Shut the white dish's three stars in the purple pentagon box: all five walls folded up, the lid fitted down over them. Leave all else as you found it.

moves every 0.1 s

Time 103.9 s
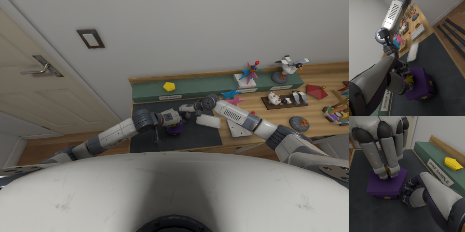C563 R510663328477591465416500554005t515537624i524557626m506557625r490540566l479539559e603606280 L500645315512597521408518465014t515474624i524445625m506444626r490458557l478458551e399617264 E500562

L504502506493500505500
L503504506490500507500
L504505505488500508500
L503506504488500508500
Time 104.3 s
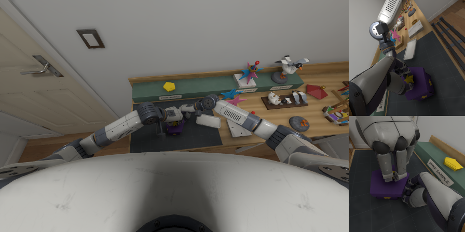C563 R510663328477591465416500554005t515537624i524557626m506557625r490540566l479539559e603606280 L502647317503600508407506464014t515474624i524445625m506444626r490458557l478458551e404617272 E500562

R502500503 L501505502492500505500
R504500506 L498504499
R506498509 L496504498
R506498510 L496503498
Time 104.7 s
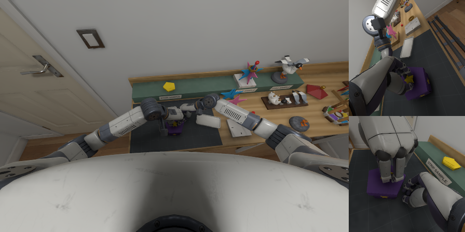C563 R511663330477591465416500554005t515537624i524557626m506557625r490540566l479539559e603606281 L501649317499600501407499464014t515474624i524445625m506444626r490458557l478458551e406617274 E500562

R505498507
hold
hold
Lt501491498r500499500
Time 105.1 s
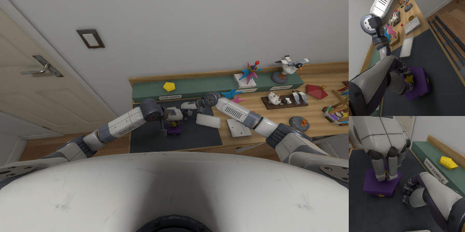C563 R513662332477591465416500554005t515537624i524557626m506557625r490540566l479539559e603605281 L501649317499600501407499464014t515474624i524445625m506444626r490458557l478458551e406617274 E500562

hold
L500501500t501493499i499504499m500504498l501500501
R500500501 L500502500t501495499i499503499r500500501l501501502
L500504500r500500502
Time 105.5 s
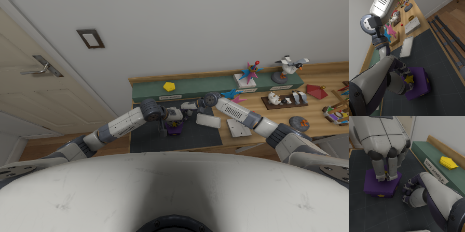C563 R513662332477591465416500554005t515537624i524557626m506557625r490540566l479539559e603605282 L501649317499600502407500464015t515474625i524444625m507445625r490458557l479459552e406617274 E500562

L500504500m500503499r500501502l500501502
L500503500t500495499r500501502l500501502
L500503500i499502499m500502499r500501502
L500500500t500496499r500500502l501501502
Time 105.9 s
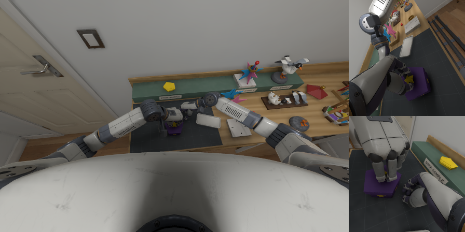C562 R513662332477591465416500554005t515537624i524557626m506557625r490540566l479539559e603605282 L501650317499600502407500464015t515475624i524445625m507445625r490459560l478460554e406617274 E500562

Lr500500502
Li500502500r500500502l501500502
hold
hold
hold
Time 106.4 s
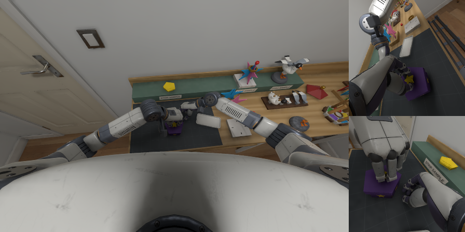C563 R513662332477591465416500554005t515537624i524557626m506557625r490540566l479539559e603605282 L501650317499600502407500464016t515475624i524444626m507445625r490459562l479460557e406617274 E500562

hold
R501498502t500491500i500508500m500509500 L500501500t500497500i500501500m500501500
R503495504t500482500i500518500m500519500 Lt500499500i500501500
R504493506 L500502500t500502500i500498500m500498500
R505492507 Lt500504500i500496500m500496500
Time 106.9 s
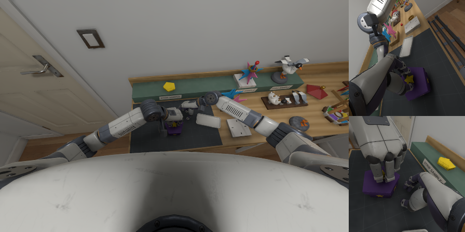C562 R513660333477591465416500554035t515522624i524572626m506572625r490540566l479539559e603605282 L501650317499600502407500464017t515476625i524444626m507444625r490459563l479460557e406617274 E500562

R506489509 Lt500506500i500491500m500490500
R507487510501500500500 Lt500512499i501478499m500479499r500500502l500500501
R509485509502500500500 L499499499t500506500i499482500m500482500l500500502
R511484507504500501500 L499498499t500501500i499490500m500490500r500500502
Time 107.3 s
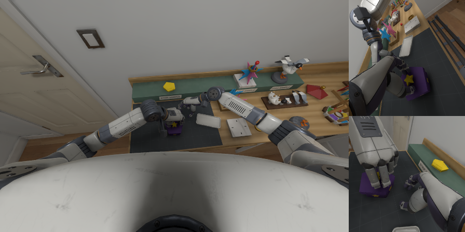C563 R516655337477591466416499555041t515519624i524575626m506575625r490540566l479539559e605602283 L501650316499600501407499464046t515486624i525425626m507425625r490459564l479460558e406617273 E500562

R512483504506501501500 L498498499t500497500i499499500
R512484500507501501500 L499497500r500501501l500501501
R511485498507501501500 L499489500r500501501
R511486498508501501500 L499479501
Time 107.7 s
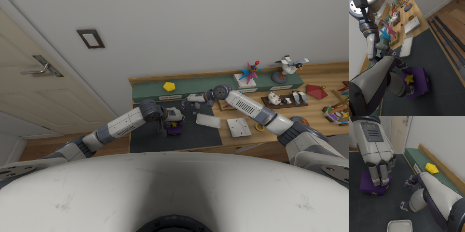C563 R521649338476594475417493555042t515519624i524575626m506575625r490540566l479539559e611599280 L500648316499600501407500464045t515483624i524424626m507423625r490460565l478461559e405616274 E500562

R511486499508501501500 L497469507501500499500
R511486499508501501500 L494466515501500497500
R511486499507501502500 L488472528501500495500
R510487499507501502500 L483483540502500493500
